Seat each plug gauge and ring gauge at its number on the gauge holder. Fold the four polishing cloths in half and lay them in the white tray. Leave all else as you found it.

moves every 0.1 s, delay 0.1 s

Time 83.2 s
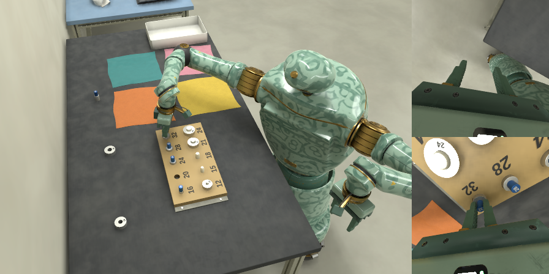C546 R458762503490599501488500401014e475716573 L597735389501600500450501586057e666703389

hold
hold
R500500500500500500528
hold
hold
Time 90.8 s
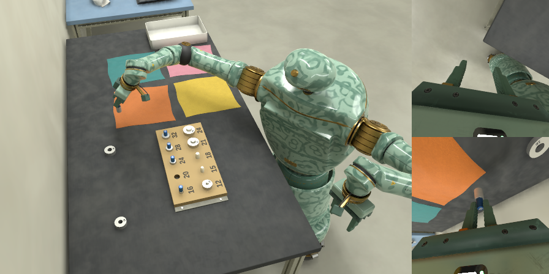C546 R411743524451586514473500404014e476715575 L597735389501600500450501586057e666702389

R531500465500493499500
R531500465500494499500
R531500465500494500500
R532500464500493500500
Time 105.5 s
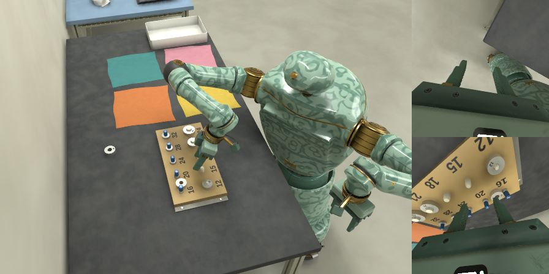C546 R489749455460592495492491401054e471698518 L597735389501600500450501586057e665703389

R494498497497516494500
R494498495497516494500
R494498494497517494500
R493499493498516494500
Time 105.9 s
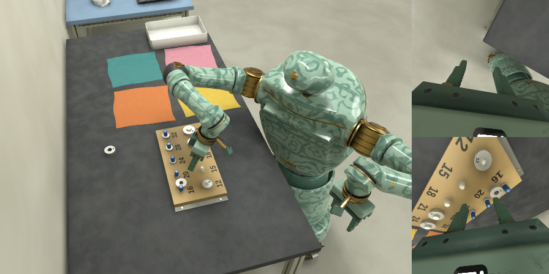C546 R487748453469595500468489406054e471700517 L597735389501600500450501586057e665703389

R492500493498516493500
R492499494497516493500
R493498494497517494500
R493498493497516494500
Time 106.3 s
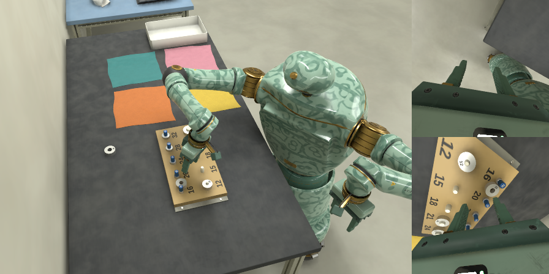C546 R484748450478598503445490417054e470702516 L597735389501600500450501586057e665703389

R493499493497516494500
R493500494497516494500
R494500495497516494500e498511498
R495501494497516494500
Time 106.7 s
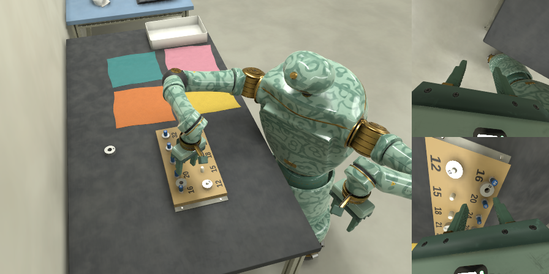C546 R481748447488599503426493433054e470705515 L597735389501600500450501586057e665703389

R494504494498516494500
R493509493498515494500
R493513493498512495500
R495512495498509497500
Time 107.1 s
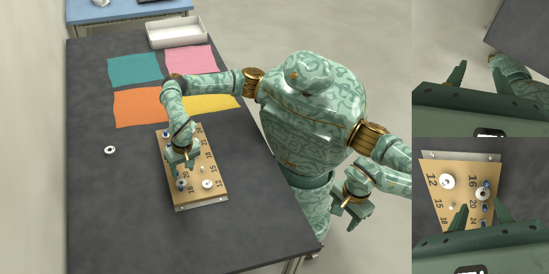C546 R478751444497600502413498451054e469710514 L597735389501600500450501586057e665703389

R498508497498505498500
R500503500499502499500
hold
R500499500
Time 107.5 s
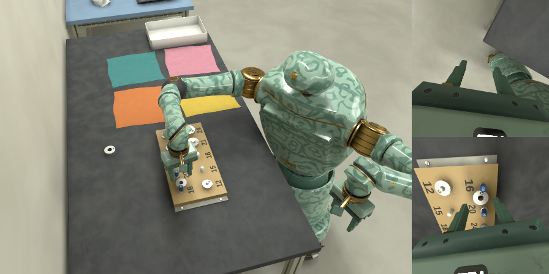C546 R477754443500600500410500457054e469714514 L597735389501600500450501586057e665703389

R500499500
hold
R500501501
R500503500
R500508500
R501511500
R501514500500501500500
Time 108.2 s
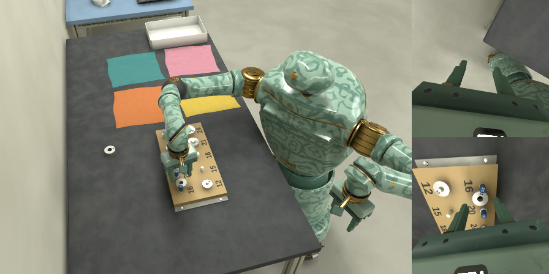C546 R477756443500600500410500457054e469715514 L597735389501600500450501586057e665703389

R500516500
R500515500
R500513501
R500509500
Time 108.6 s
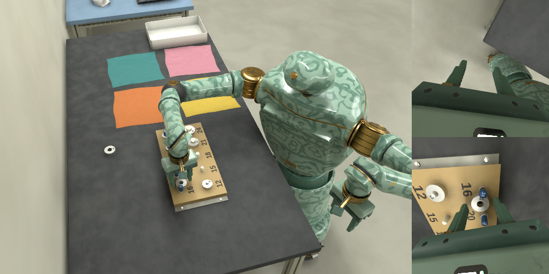C546 R477762443500600500409500458054e468718514 L597735389501600500450501586057e665703389

R501506500
R501502500
hold
R500499501
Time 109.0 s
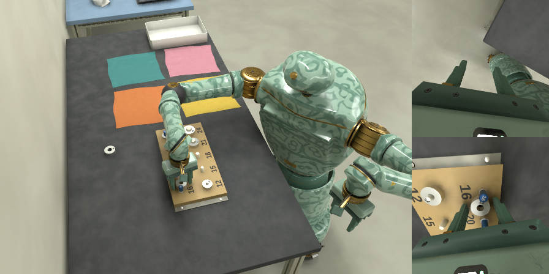C546 R477765443500600500409500458054e468720514 L597735389501600500450501586057e665703389

hold
R500499501500500500460
R500499500500500500460
R500499500500500500460
R501499500500500500490
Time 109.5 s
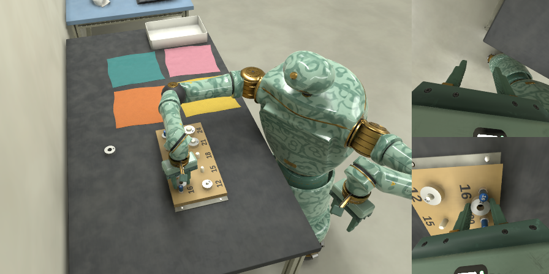C546 R477765443500600500409500458038e468720514 L597735389501600500450501586057e665703389

R501499501500500500490
R501499501500500500490
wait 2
R500496500
R500492501
R501486502
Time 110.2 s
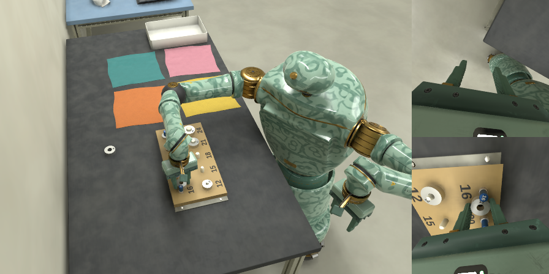C546 R477765443500600500409500458038e468720514 L597735389501600500450501586057e665703389

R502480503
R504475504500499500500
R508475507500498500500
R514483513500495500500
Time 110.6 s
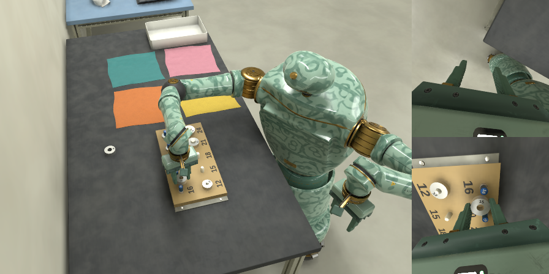C546 R477758443500600500410500457038e468715514 L597735389501600500450501586057e665703389

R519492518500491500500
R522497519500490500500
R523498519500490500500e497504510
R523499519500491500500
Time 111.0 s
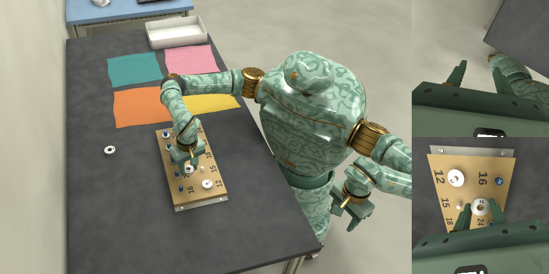C546 R485753450500600500415500448038e467713519 L597735389501600500450501586057e665703389

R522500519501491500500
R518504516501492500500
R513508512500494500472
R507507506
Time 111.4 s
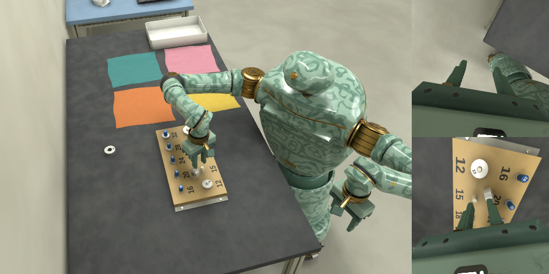C546 R493754457499600500422499437028e467715522 L597735389501600500450501586057e665703389

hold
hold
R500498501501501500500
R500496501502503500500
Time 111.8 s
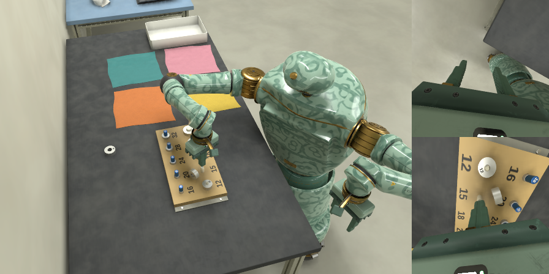C546 R495755458499600500424499436000e466716523 L597735389501600500450501586057e665703389

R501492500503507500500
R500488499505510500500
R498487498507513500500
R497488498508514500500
